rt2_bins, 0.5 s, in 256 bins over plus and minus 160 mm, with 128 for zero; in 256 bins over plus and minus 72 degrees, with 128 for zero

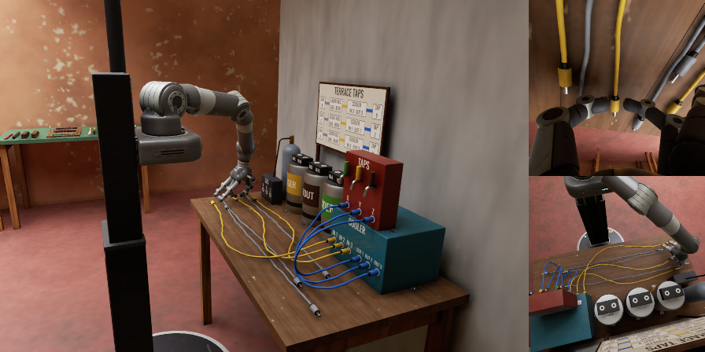R 509 526 31, -11 12 -99, -97 -24 8, 19, tips 0 -22 157, 30 125 157, 0 20 160, -30 125 157. Base. Camera -150 -1258 696, 40 87 -28, 91 -41 2

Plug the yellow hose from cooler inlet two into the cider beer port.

0 128 128 107 128 128 129 223 128 128 128 128 128 128 128 128 128 128 128 128 128 128 128
